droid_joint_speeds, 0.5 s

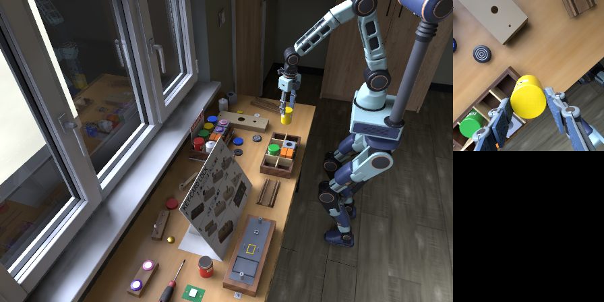R joints -11 17 6 120 -4 44 49, 415 107 207, -1 -2 -100, -50 -87 2, 53. Torso joints 355. Base. Camera 214 1586 1214, 26 -71 -66, -95 -31 -3

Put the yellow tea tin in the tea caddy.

[-0.37, 0.29, 0.06, -0.38, -0.07, 0.10, 0.93, 0.68, 0.001, 0.000, 0.000, 0.000]
